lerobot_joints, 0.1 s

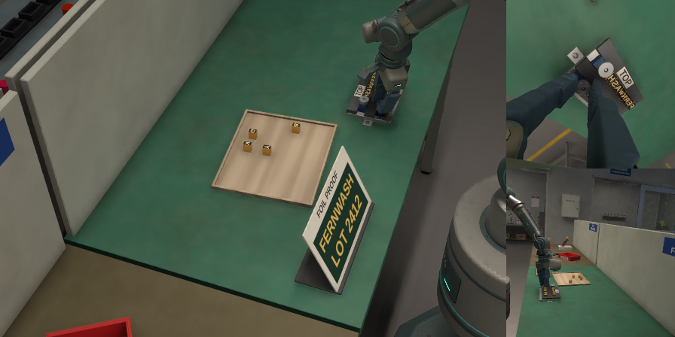R joints 51 13 127 -11 28 123, 301 -366 48, 6 -22 -97, 25 -94 23, 22. Torso joints 39. Base. Camera 547 1065 1225, 3 -71 -70, -100 -2 -3
{"j1.pos": 50.8, "j2.pos": 12.8, "j3.pos": 127.0, "j4.pos": -10.8, "j5.pos": 28.4, "j6.pos": 123.2, "grip.pos": 25, "t1.pos": 38.9, "forward.pos": 0.0, "left.pos": 0.0, "turn_left.pos": 0.0}

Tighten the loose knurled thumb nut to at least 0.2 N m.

{"j1.pos": 48.1, "j2.pos": 14.4, "j3.pos": 125.6, "j4.pos": -18.8, "j5.pos": 33.5, "j6.pos": 156.4, "grip.pos": 1, "t1.pos": 38.7, "forward.pos": -0.1, "left.pos": 0.1, "turn_left.pos": 0.0}
